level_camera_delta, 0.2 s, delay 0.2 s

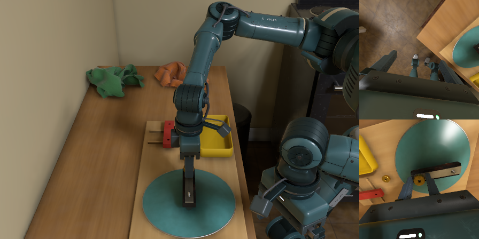R 19 664 749, 0 100 0, 1 0 -100, 33. L 181 559 448, 0 100 0, -44 0 90, 110. Base. Camera 752, 0 57 82, 100 1 0

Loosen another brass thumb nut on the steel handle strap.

R500500500499613500500 B500500500
